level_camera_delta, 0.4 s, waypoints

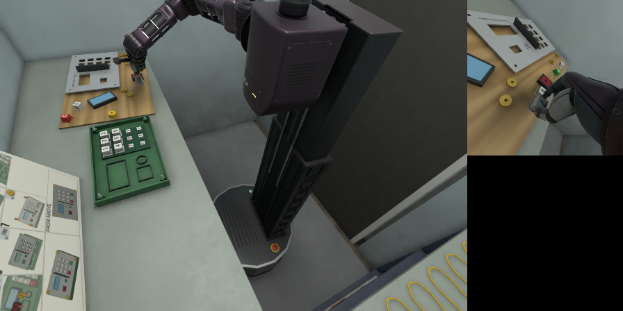R -378 563 889, 0 100 0, -48 0 88, 10, tips 12 23 104, 13 56 106, 5 37 57, -8 34 51, -17 33 47. Base. Camera 1501, 5 77 64, 100 -7 0

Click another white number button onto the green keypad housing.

R509485448500446500490t501515496i502485496m500500497r500500497l500500497 B500500500
